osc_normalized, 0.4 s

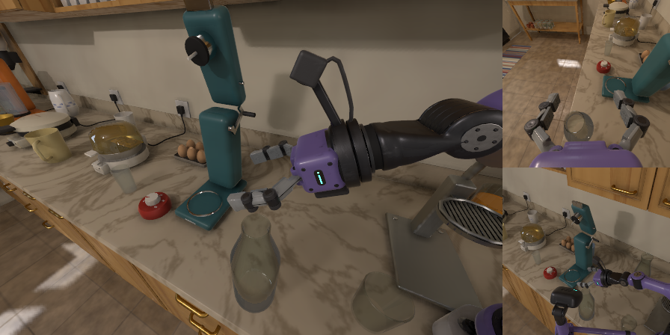R 265 319 273, 51 73 -44, 82 -57 2, 82. Camera 83 371 423, 77 -27 -58, -33 -94 0

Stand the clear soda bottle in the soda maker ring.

[-0.024, 0.001, -0.034, -0.010, 0.010, 0.006, -1.00]
